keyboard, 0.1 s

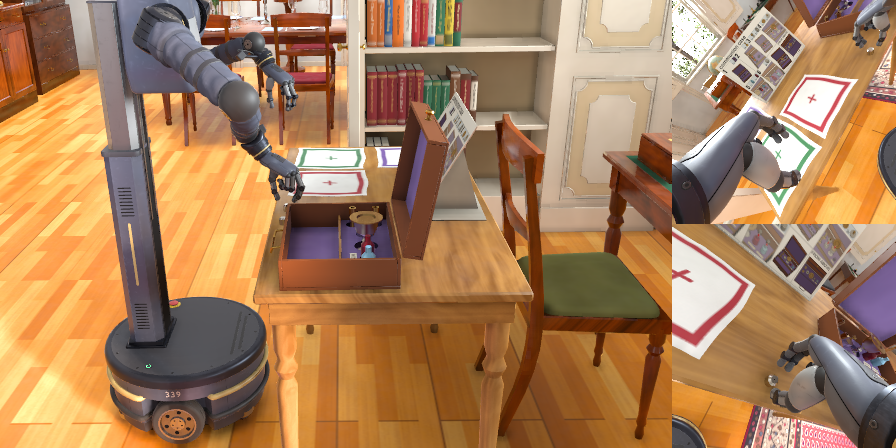R -153 697 1869, 0 100 0, 99 0 -16, 34, tips 14 22 125, 24 71 125, 6 72 126, -10 41 66, -21 39 59. L -193 536 2300, 0 100 0, -87 0 50, 52, tips 15 -13 125, 23 -81 126, 6 -80 125, -10 -40 66, -22 -39 59. Base. Camera 742, -1 39 92, 100 2 0

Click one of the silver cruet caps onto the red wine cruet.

R> f3 x1
